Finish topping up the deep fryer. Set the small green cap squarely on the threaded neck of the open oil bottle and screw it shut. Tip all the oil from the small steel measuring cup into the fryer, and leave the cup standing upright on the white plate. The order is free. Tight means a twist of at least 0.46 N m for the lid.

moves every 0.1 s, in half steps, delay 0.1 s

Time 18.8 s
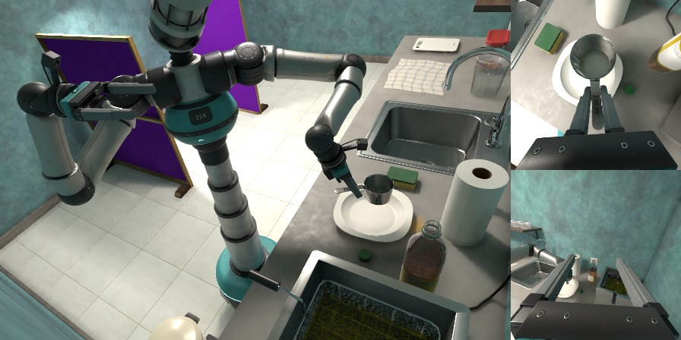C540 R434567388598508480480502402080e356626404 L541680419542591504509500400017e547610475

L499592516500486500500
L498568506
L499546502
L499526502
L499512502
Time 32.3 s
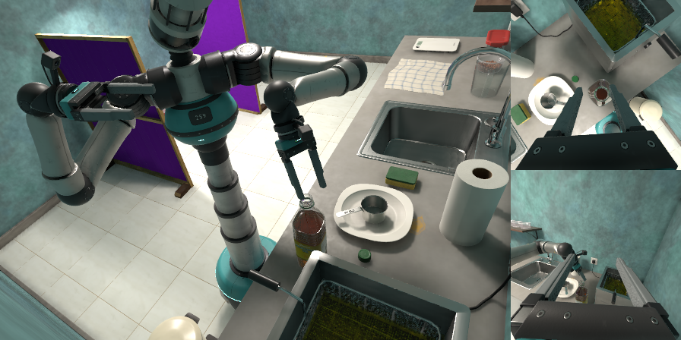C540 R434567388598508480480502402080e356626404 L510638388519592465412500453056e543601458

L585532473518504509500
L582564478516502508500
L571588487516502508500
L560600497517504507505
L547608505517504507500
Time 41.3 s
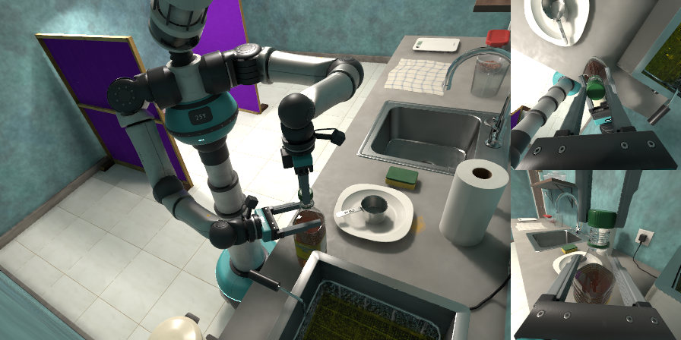C540 R508664394594515529530500405061e404657424 L502645391500600500507500400036e538599447

L500504500501500498500
L502506501
L502506501
L500506500
L500506500
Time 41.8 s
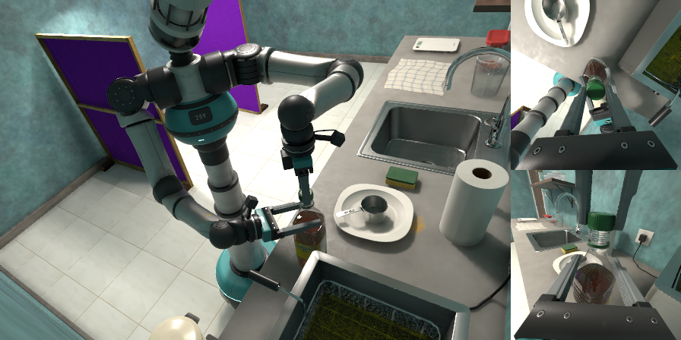C540 R508664394594515529530500405061e404657424 L502646391501600501507500400036e538599446

L500506500
hold
L500504500
L500504500
L500504500
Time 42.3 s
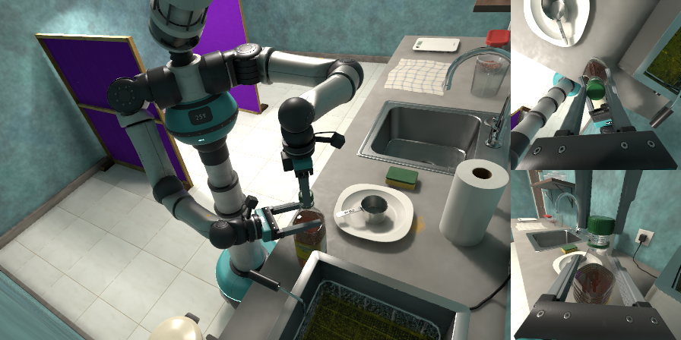C540 R508664394594515529530500405061e404657424 L502647391501600501507501400036e538600447

L500504500
hold
hold
hold
L500502500
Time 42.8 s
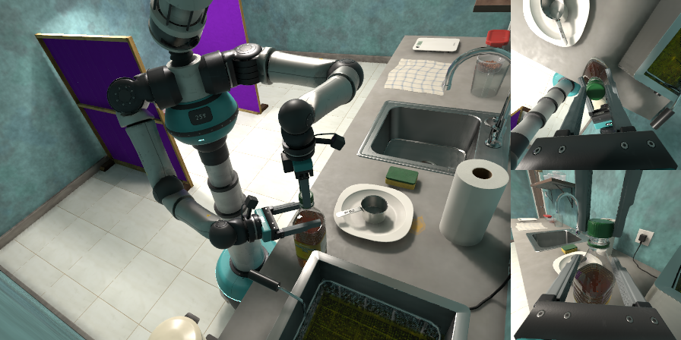C540 R508664394594515529530500405061e404657424 L502648391501600501507500400036e538600447

L500504500
hold
L500504500
hold
L500504500
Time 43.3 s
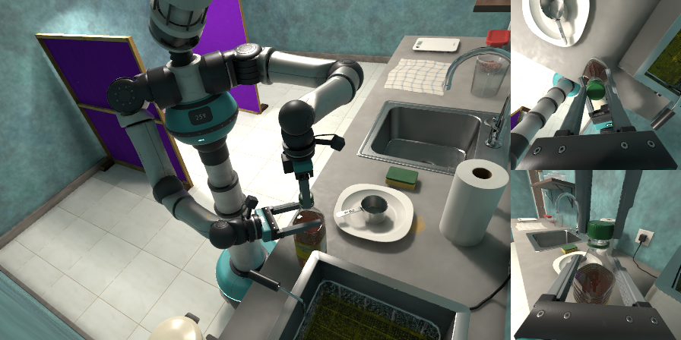C540 R508664394594515529530500405061e404657424 L502648391501600501507501400036e538600447

hold
hold
hold
L499500502500526500500
L499500502500554500500
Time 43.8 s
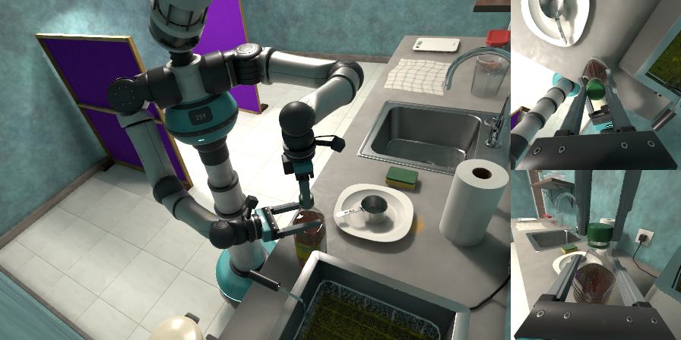C540 R508664394594515529530500405061e404657424 L502649391500600500505500400036e538601447

L499500502500578500500
L500500500500596500500
L500500500500606500500
L500500500500606500500
L500500500500606500500
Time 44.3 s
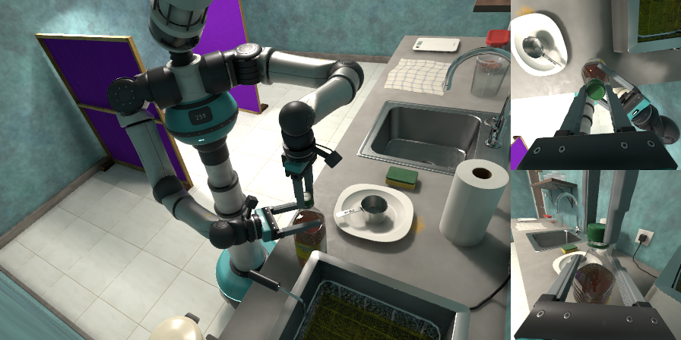C540 R508663394594515529530500405061e404657424 L502649391501600500437500422036e538601447

L500500500500608500500
L500500500500608500500
L501500498499608502500
L501500498499608502500
L501500498500608500500e502490501
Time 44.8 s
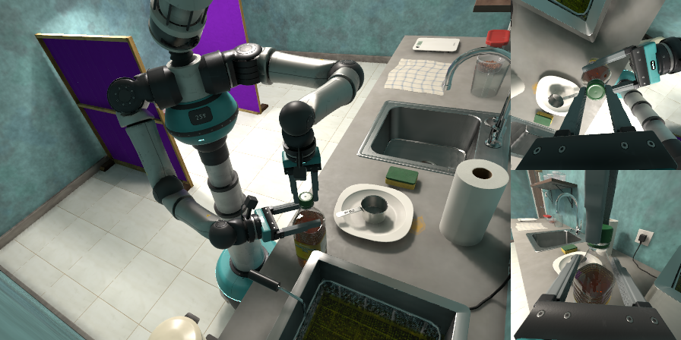C540 R508663394594515529530500404061e404657424 L503649391501600500402501521036e538601448

Re506500502 L498500499500608500500
L498500499501606503500
L498500499501606503500
L498500499499608502500
L497500498502608501500
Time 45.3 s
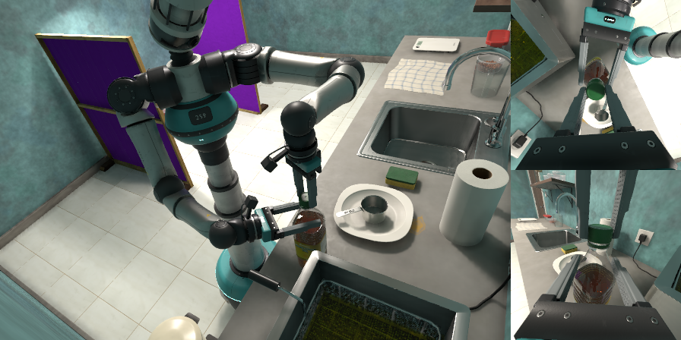C540 R508663394594515529530500405061e405657425 L503649391500600499464501593036e539600448

L498500499502608501500
L498500499501608503500
L497500501502606501500
L497500501502596501500
L497500501502584501500
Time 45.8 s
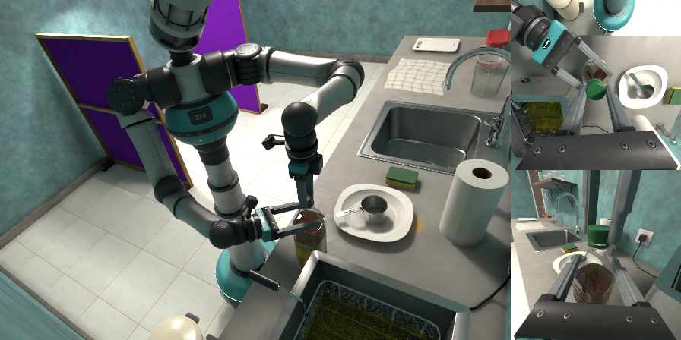C540 R508663394594515529530500405061e405657425 L503650390500600500559500581036e538600448

L497500501502570501500
L497500501502558501500
L497500501500548500500
L499500502500542500500
L499500502502536501500
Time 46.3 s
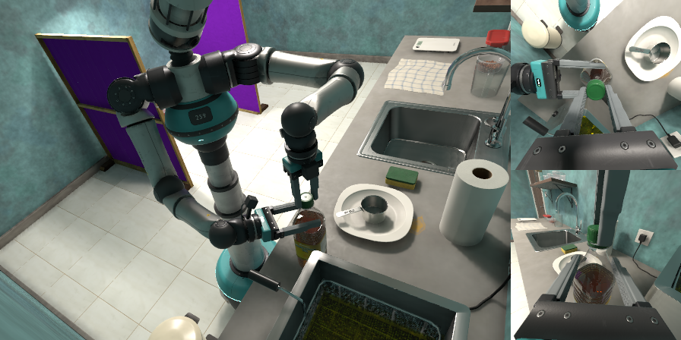C540 R508663394595515529529500404061e405657425 L503650390500600500593500537036e538600448

L497500501502530501500
L497500501501522498500
L498500503501514498500
R499506502501496503500 L501500503500510500500
L501500503503510499500
